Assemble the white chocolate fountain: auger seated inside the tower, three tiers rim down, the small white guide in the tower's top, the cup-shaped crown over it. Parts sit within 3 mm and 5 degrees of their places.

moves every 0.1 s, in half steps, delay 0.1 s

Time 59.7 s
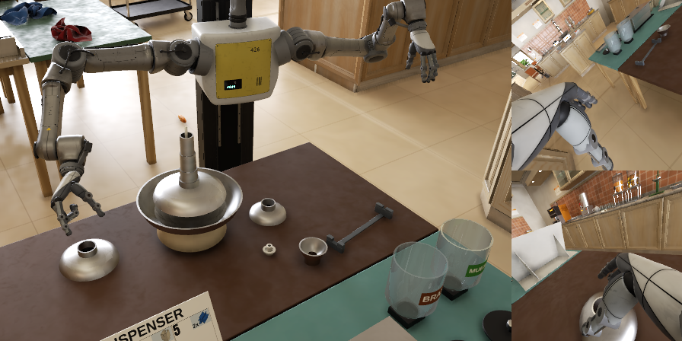C533 R388727527561562451437500422062t510497634i516605635m507547580r489543571e354660648 L652683696500600500466500594104t509510633i525388635m507387635r489387631e631692783

R472546502
R494524500
R502510500
hold
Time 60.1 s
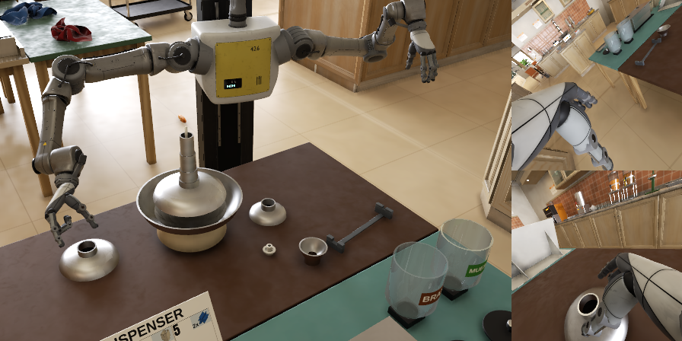C533 R383735527560562450436500423062t510497634i516605635m507547580r489543571e352672649 L652683696500600500466500594104t509510633i525388635m507387635r489387631e631692783

hold
hold
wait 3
R502496502
hold
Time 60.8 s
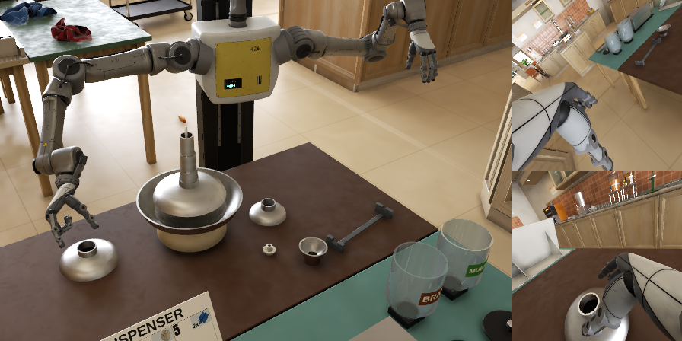C533 R383735526560562450436500423062t510497634i516605635m507547580r489543571e352672649 L652683696500600500466500594104t509510633i525388635m507387635r489387631e631692783

hold
hold
R506512496t500502500i500497500
R513524491t501506500i500493500
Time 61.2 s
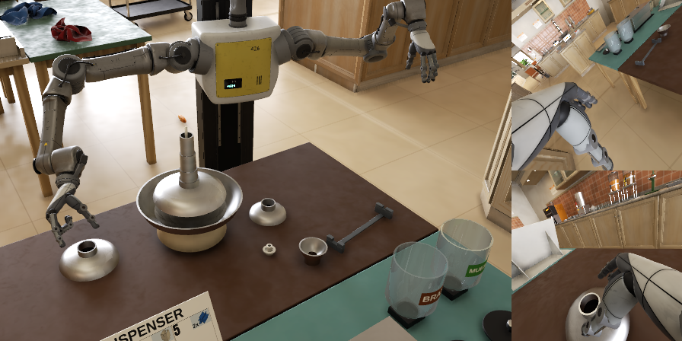C533 R384735526560562450436500423062t510497634i516605635m507547580r489543571e352671649 L652683696500600500466500594104t509510633i525388635m507387635r489387631e631692783

R517530487498500498500t501509500i500491500
R515530487t502510500i500490500
R513528489t502510500i500490500
R511518491t502511500i500489500
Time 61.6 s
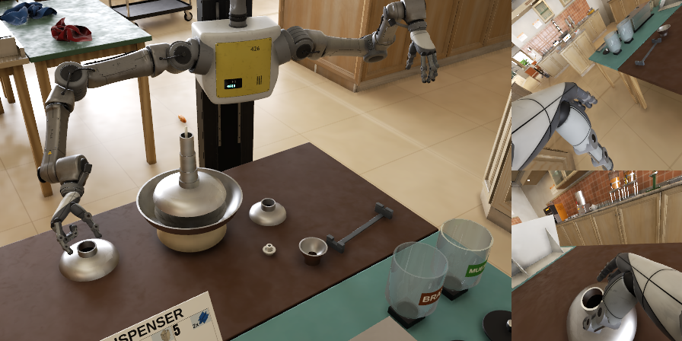C533 R387741524561561449436500423048t511506634i516595635m507547580r489543571e355677645 L652683696500600500466500594104t509510633i525388635m507387635r489387631e631692783

R506510498t502510500i500489500
Rt502510500i500489500
Rt501508500i500495500
Rt500501499i501495499
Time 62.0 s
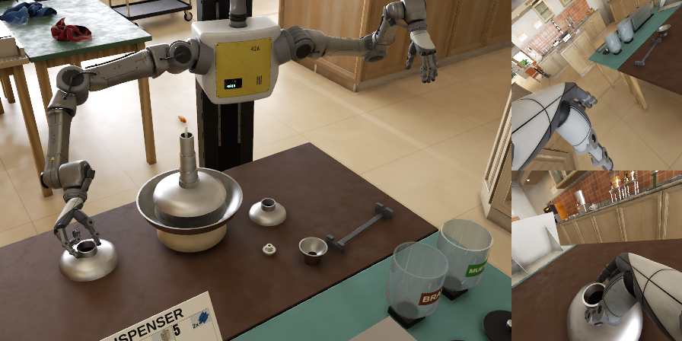C533 R389744522560561449436500423031t513518634i516582636m507547580r489543571e356678643 L652683696500600500466500594104t509510633i525388635m507387635r489387631e631692783

Rt500512498i502484497m500500497r500501498
Rt501523495i503474493r500500497
R500490502t502527494i503473493m500500496r500500497
R500482502t502530493i503472492m500500497r500500497
R500466502500500500500t502530493m500500497r500500497
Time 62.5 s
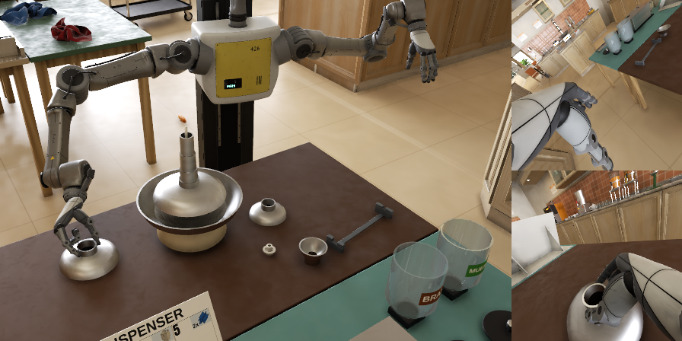C533 R388744522560561449436500423029t513518634i516579635m507547576r489543568e356678643 L652683696500600500466500594104t509510633i525388635m507387635r489387631e631692783

R500452500t502529493m500500497r500500497
R500446500t502529493m500500497r500501497
R500448502t502529493m500500497r500501497
R500462504t502529493m500500497r500501497
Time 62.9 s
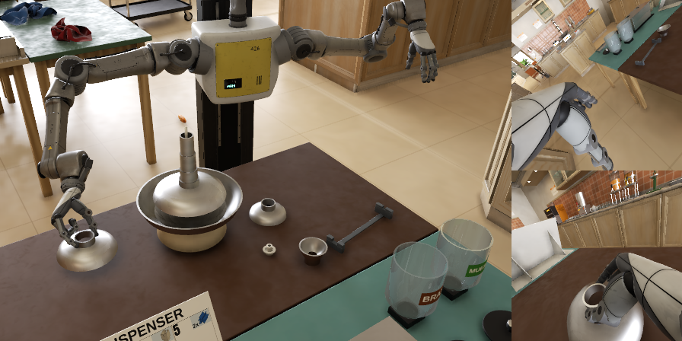C533 R389734522560561449436500423029t513518634i515579635m507547572r489544564e356670643 L652683696500600500466500594104t509510633i525388635m507387635r489387631e631692783

R500478502t502529493m500500497r500501497
R500490502t502529493m500501497
Rt502529493r500501499
Rt502529493m500501499r500501499
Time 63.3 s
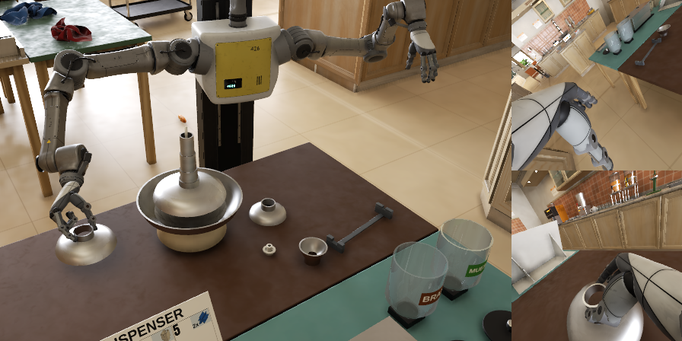C533 R388730522560561449436500423029t513518634i515579635m507548568r489545561e356665644 L652683696500600500466500594104t509510633i525388635m507387635r489387631e631692783

Rt502529493
Rt502529493
R504492504t502529493
R510482505t501529493
R515466509t501529493
R517448513500498500500t501529493
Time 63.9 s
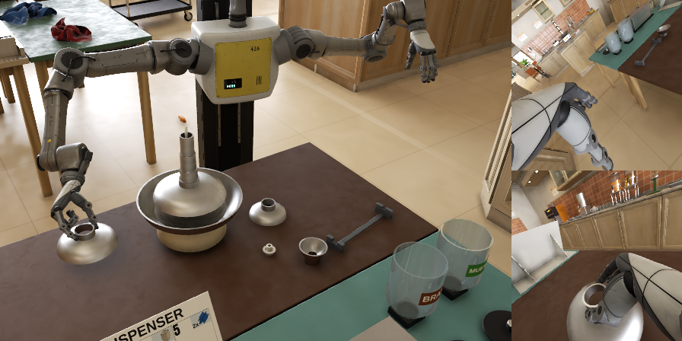C533 R390729523561561449436500423029t513518634i515579635m507548568r489546560e357662643 L652683696500600500466500594104t509510633i525388635m507387635r489387631e631692783

R511428515500494500500t501529493
R505412516500492500500t501529493
R501398514500490500500t501529493
R501392512500490500500t501529493
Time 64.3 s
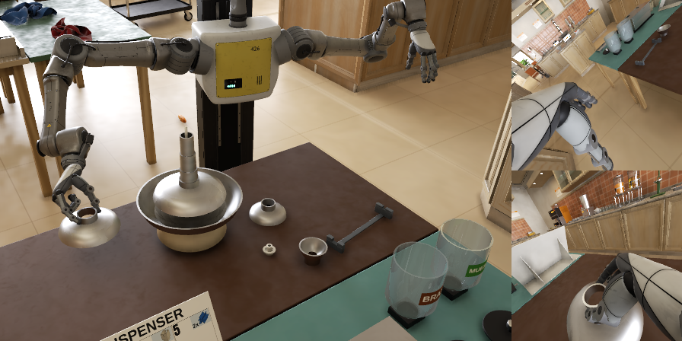C533 R392715525562561451438500421029t513518634i515579635m507548568r489546560e356653647 L652683696500600500466500594104t509510633i525388635m507387635r489387631e631692783

R505390514500488500500t501529493
R509390515500488500500t501529493
R517394517500488500500t501529493
R527396520500488500500t501529493
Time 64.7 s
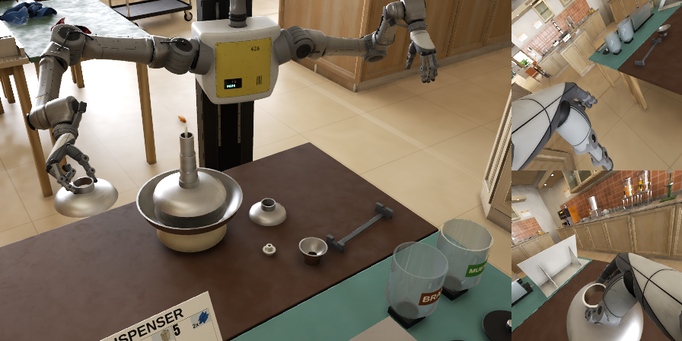C533 R393692528566562456445500417029t513518634i515579635m507548568r489546560e353647654 L652683696500600500466500594104t509510633i525388635m507387635r489387631e631692783

R540400523500490500500t501529493
R550404525500490500500t501529493
R558412526500490500500t501529493
R566420530500490500500t500529493
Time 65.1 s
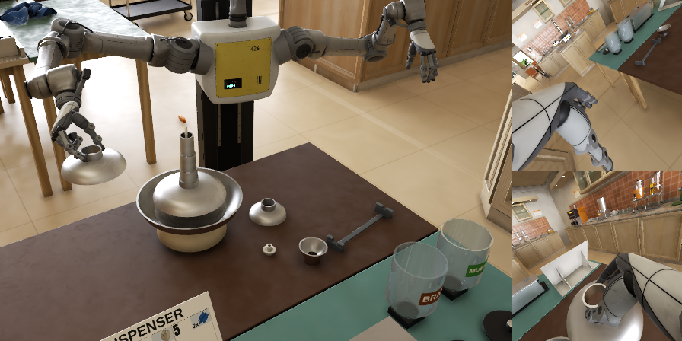C533 R401670533569562461451500413029t513518634i515579635m507548568r489546560e353643657 L652683696500600500466500594104t509510633i525388635m507387635r489387631e631692783

R574426533500490500500t500529493
R578434533500490500500t500529493
R584442532500490500500t500529493e513486483
R589450534500492500500t500529493
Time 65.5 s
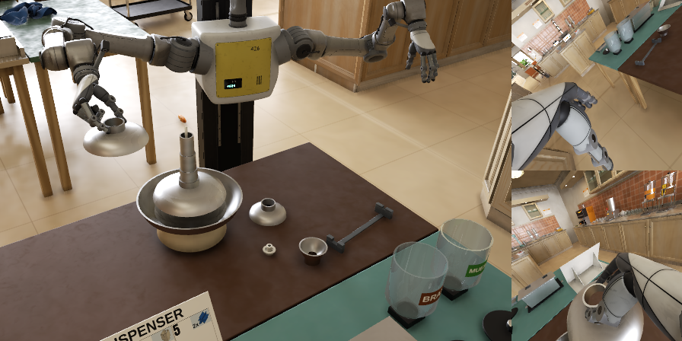C533 R417655540571562466457499410029t513518634i515579635m507548568r489546560e354641656 L652683696500600500466500594104t509510633i525388635m507387635r489387631e631692783

R595456536500492500500t500529493
R595466536500492500500t500529493
R595476534500492500500t500529493
R591486534500494500500t500529493
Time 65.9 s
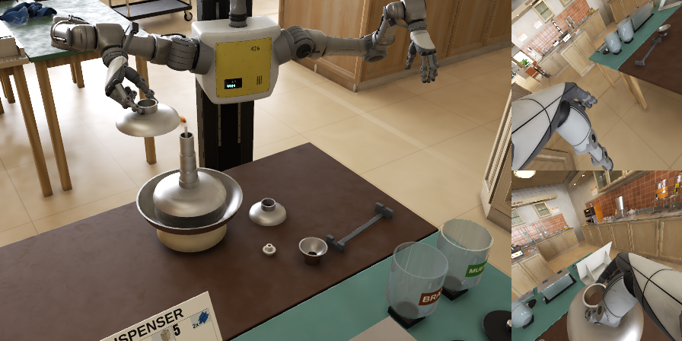C533 R437646547573562470463499407029t513518634i515579635m507548568r489546560e358638651 L652683696500600500466500594104t509510633i525388635m507387635r489387631e631692783

R578500529500496500500t500529493
R562512524500496500500t500529493
R539520517t500529493
R519522511t499529493
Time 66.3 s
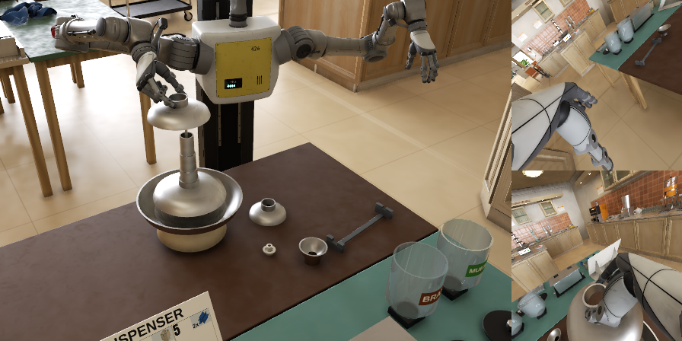C533 R455646553573562472466499406029t513518634i515579635m507548568r489546560e362637645 L652683696500600500466500594104t509510633i525388635m507387635r489387631e631692783

R504516506t499529493
R498508502t499529493e502494502
Rt499529493
R498496502t499529493
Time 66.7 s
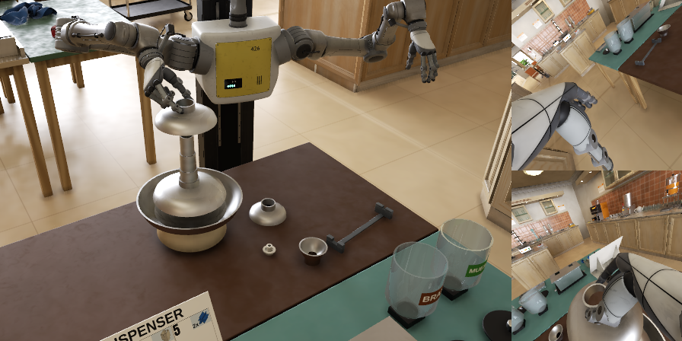C533 R458650554574562473466499406029t513518634i515579635m507548568r489546560e362636645 L652683696500600500466500594104t509510633i525388635m507387635r489387631e631692783

Rt499529493
Rt499529493
Rt499529493
Rt499529493
Rt499529493
R496498504t499529493i505472493
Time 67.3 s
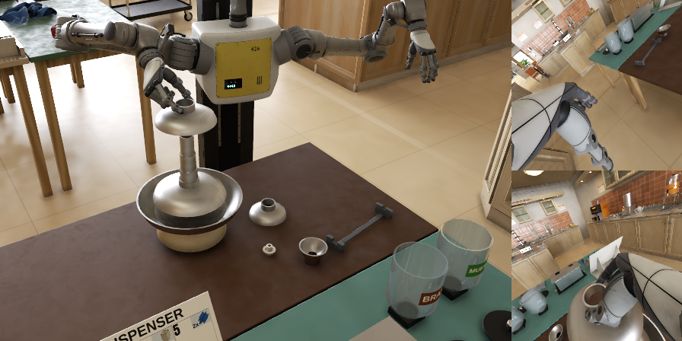C533 R458650554574562473466499406029t513518634i515579635m507548568r489546560e362636645 L652683696500600500466500594104t509510633i525388635m507387635r489387631e631692783

Rt498529493
Rt498529493i504472492
Rt498529493
Rt498529493
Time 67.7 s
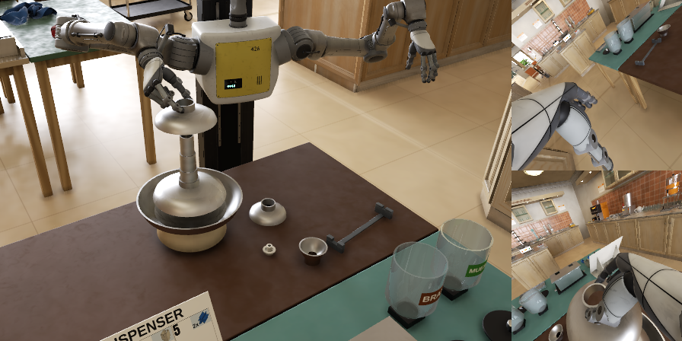C533 R457650554574562473466499406029t513518634i517579635m507548568r489546560e362636645 L652683696500600500466500594104t509510633i525388635m507387635r489387631e631692783

R498502502t499529493
R498512502502500502500t498529493
R498526502t498529493
R498544502t499529493
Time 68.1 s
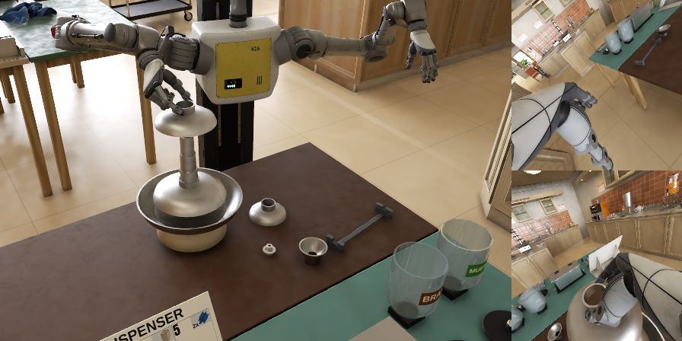C533 R457652554573563474466500406029t513518634i517579635m507548568r489546560e362636645 L652683696500600500466500594104t509510633i525388635m507387635r489387631e631692783

R498558502t499529493
R498566502t499529493
R498568502t499529493
R498564502t499529493
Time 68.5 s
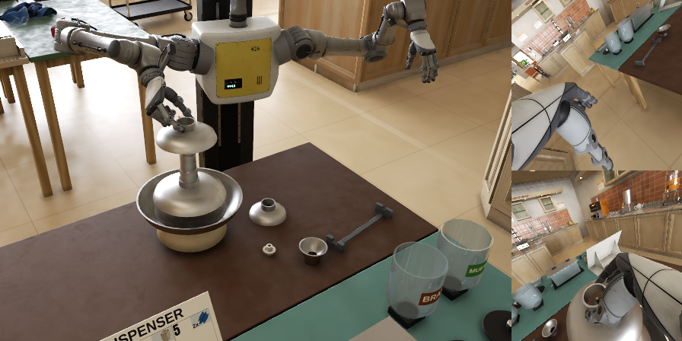C533 R457665554573563474466500406029t513518634i517579635m507548568r489546560e361639645 L652683696500600500466500594104t509510633i525388635m507387635r489387631e631692783

R498556502506500498500t499529493
R496546498514500495500t499529493
R496532494518500495500t499529493
R496518494520500493500t499529493
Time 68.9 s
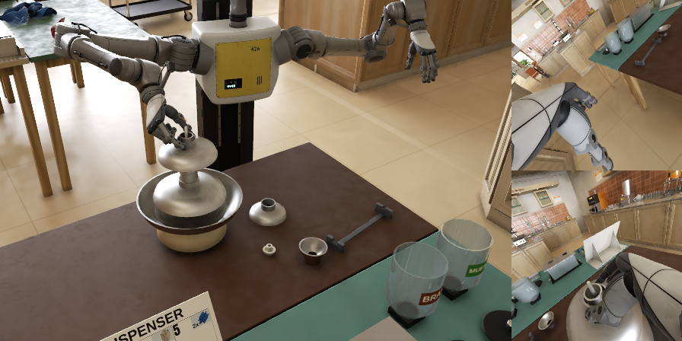C533 R457677554575563478466507406029t513518634i517579635m507548568r489546560e361641644 L652683696500600500466500594104t509510633i525388635m507387635r489387631e631692783

R496508496514502495500t499529493
R496506498506500498500t499530493
R498508500t499530493
R498510502t499530493
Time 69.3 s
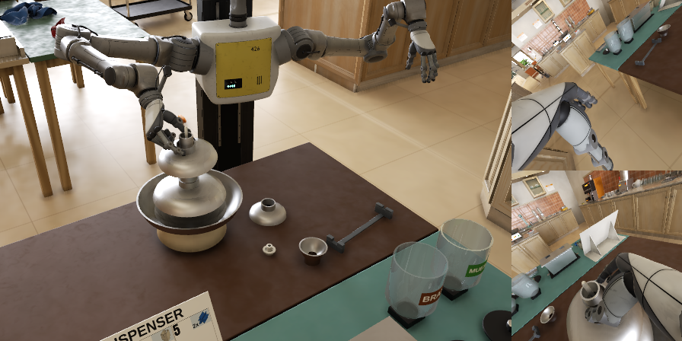C533 R457680553576562483466516407029t513518634i517579635m507548568r489546560e362642643 L652683696500600500466500594104t509510633i525388635m507387635r489387631e631692783

R498510502t499530493
R498510504498500500500t499530493
R500508506492500503500t499530493
R501506508486500505500t499530493
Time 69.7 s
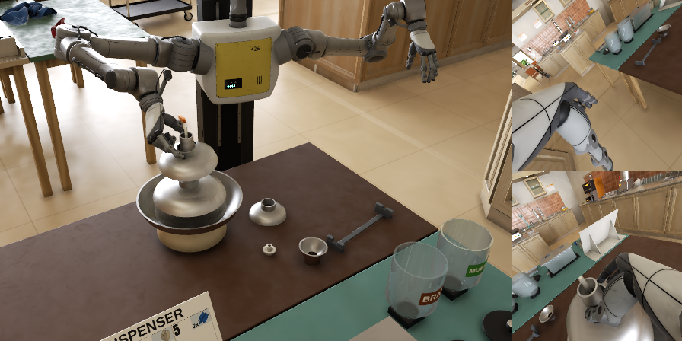C533 R457683553576562482466514407029t513518634i517579635m507548568r489546560e362643643 L652683696500600500466500594104t509510633i525388635m507387635r489387631e631692783

R503506510482500507500t499530493
R501508508482502507500t499530493
R500512506488502505500t499530493
R500518504t499530493
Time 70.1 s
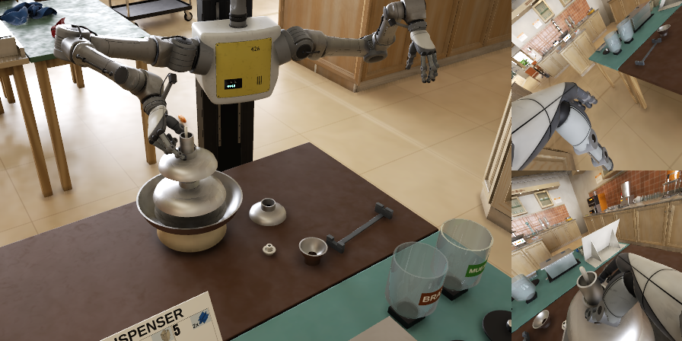C533 R457685554573563474466501406029t513518634i517579635m507548568r489546560e361643644 L652683696500600500466500594104t509510633i525388635m507387635r489387631e631692783

R498524502t500530493
R498530502t500530493i503472492
R498526502t500530493
R498522502t500530493e504500494
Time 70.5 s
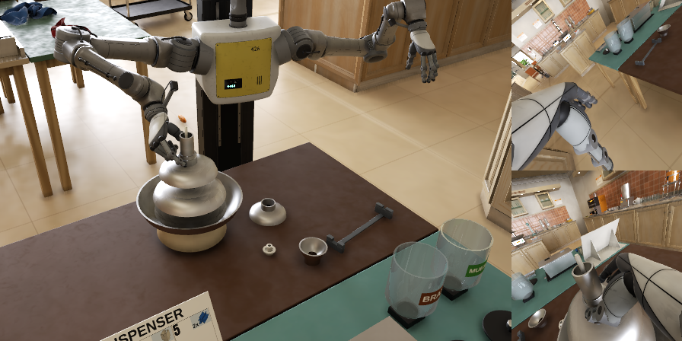C533 R457691554573563474466501406029t513518634i517579635m507548568r489546560e361644643 L652683696500600500466500594104t509510633i525388635m507387635r489387631e631692783

R498514502t500530493e506498494
R500508502t500530493
Rt500530493
R498500502t500530493
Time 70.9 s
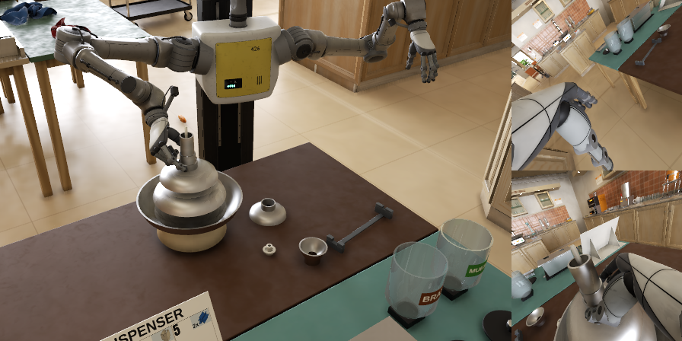C533 R457694554573563474465501406029t513518634i517579635m507548568r489546560e362644642 L652683696500600500466500594104t509510633i525388635m507387635r489387631e631692783

Rt500530493
Rt500530493
Rt500530493
Rt500515497i502486497
R498500502t500501500i500499500
Rt500499500i500501500
hold
R494496502t500499500i500500499
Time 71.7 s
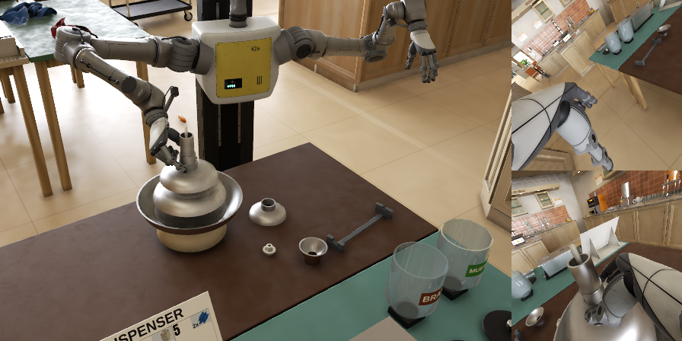C533 R457694554573563474465501406033t513516634i517581635m507548568r489546560e362644642 L652683696500600500466500594104t509510633i525388635m507387635r489387631e631692783

R488488505i500501500
R477476510t499496500i500504500m500500501r500500501
R461460517t499494500i500509501m500499506r500498505
R449446524t499492500i500511500m500498508r500499506
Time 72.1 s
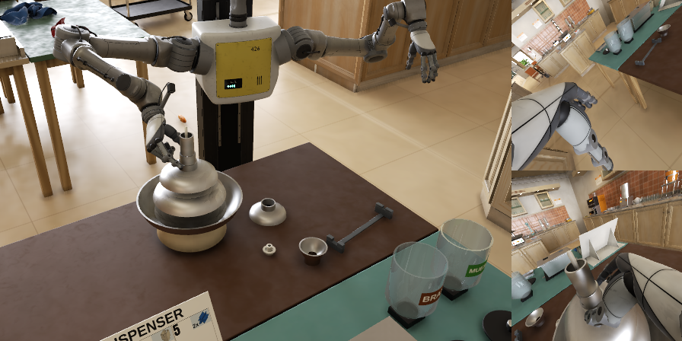C533 R454691555573563473465501406037t512513634i517584635m507548568r489546561e360643644 L652683696500600500466500594104t509510633i525388635m507387635r489387631e631692783

R444436530t499492500i500511500m500498508r500499506
R455430539498502500500t499491500i500510500m500500506r500499506
R479428552498506500500t499493500i500508500m500501504r500499505
R510434561500508500500
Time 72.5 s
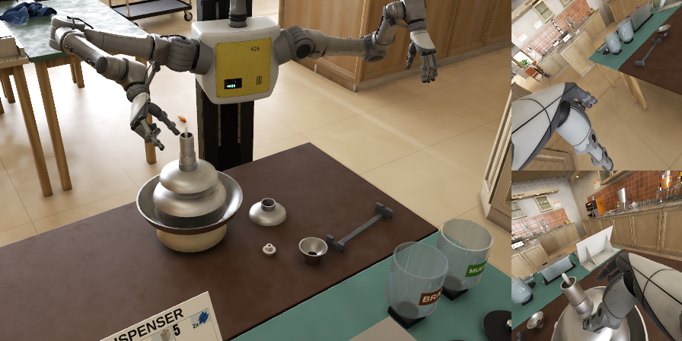C533 R443677563572563471463500407053t511503634i516599636m507547578r489544569e354641658 L652683696500600500466500594104t509510633i525388635m507387635r489387631e631692783

R541446569500510500500
R567462570500512500500m500500501
R583478568500512500500
R592496562500514500500
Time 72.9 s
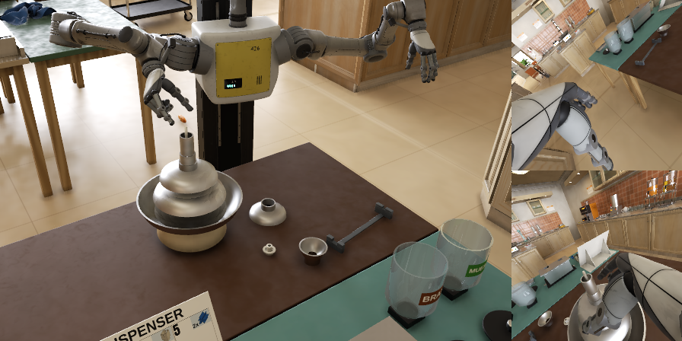C533 R453667577570563465456500410058t510500634i517601636m507547580r489544571e353638660 L652683696500600500466500594104t509510633i525388635m507387635r489387631e631692783

R596508556500514500500e567476399
R598520549500514500500e588472388
R599534545500514500500e610474378
R597548539498514500500
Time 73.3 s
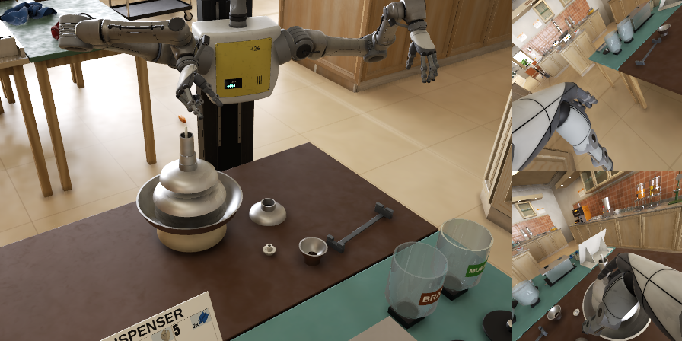C533 R474670588566563458446500416058t510500634i517601636m507547580r489544571e366634641 L652683696500600500466500594104t509510633i525388635m507387635r489387631e631692783

R592558530498512500500
R586568522500512500500
R577576515500514498500
R569584509498514498500
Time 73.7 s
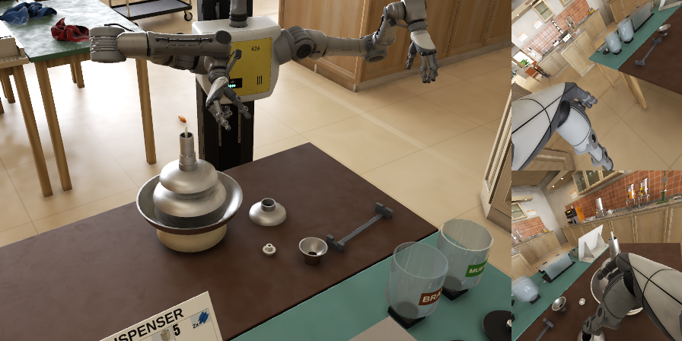C533 R493683594561563452439499421058t510500634i517601636m507547580r489544571e396634617 L652683696500600500466500594104t509510633i525388635m507387635r489387631e631692783

R558592502500514500500e629540449
R550596495500514500500e620520468
R539598489500514498500e615510482
R529600482500514498500e603510489
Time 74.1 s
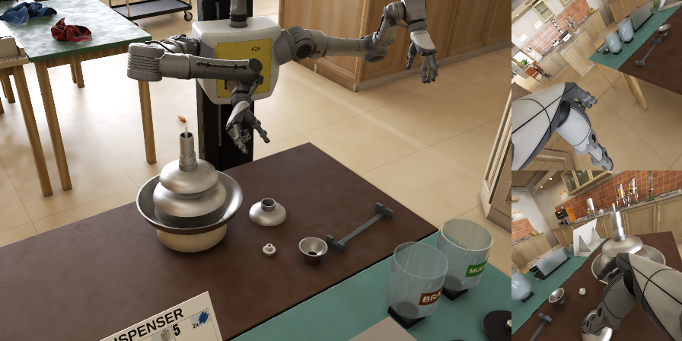C533 R506704593556562445431500428058t510500634i517601636m507547580r489544571e424642605 L652684696500600500466500594104t509510633i525388635m507387635r489387631e631692783

R520602477500512500500e594524494
R512596473500510500500e578528497
R504588472500508500500e552540494
R500570476e528546494
